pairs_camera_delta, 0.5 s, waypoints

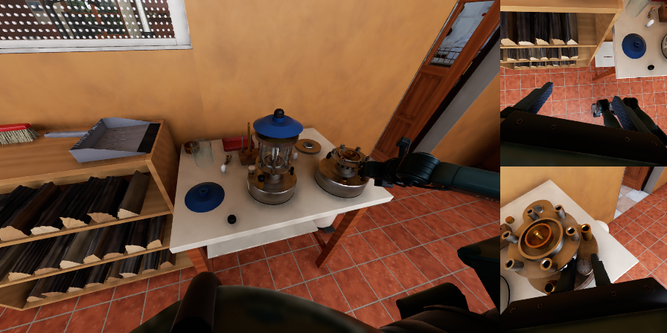R 409 23 584, 15 9 99, 98 13 -16, 28. L -437 81 212, 1 42 91, 100 2 -2, 110. Base. Camera 490, 0 -77 -64

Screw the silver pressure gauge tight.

R: position x=-1 y=+3 z=+1 rotation rx=-0.2 ry=+0.4 rz=+1.0 grip=+15 | L: position x=+0 y=+0 z=+0 | base forward=+0 left=+0 turn_left=+0.0
